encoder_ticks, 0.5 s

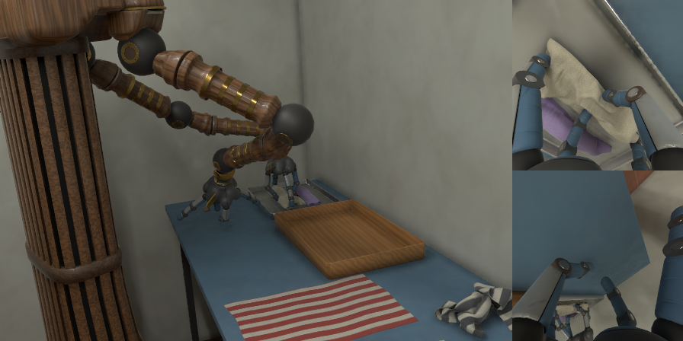R joints 59 66 -139 127 23 -39 27, 413 -35 90, 20 54 -82, 28 77 57, 25, tips 0 -22 179, 146 0 158, 0 22 178, -146 0 157. L joints 4 51 -54 40 40 -78 4, 812 70 27, 0 0 -100, -92 40 0, 34, tips 0 25 179, 115 0 177, 0 -28 179, -116 0 177. Torso joints 513. Base. Camera -579 -1548 725, 59 76 -26, 77 -63 -8
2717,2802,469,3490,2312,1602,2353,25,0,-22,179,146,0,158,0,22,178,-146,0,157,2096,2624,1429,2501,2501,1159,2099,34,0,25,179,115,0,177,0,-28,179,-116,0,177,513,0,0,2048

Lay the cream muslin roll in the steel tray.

2717,2802,469,3490,2312,1601,2353,24,0,-22,179,146,0,157,0,23,178,-146,0,157,2103,2622,1428,2517,2499,1149,2103,18,0,15,174,116,0,177,0,-12,172,-116,0,177,513,0,0,2048
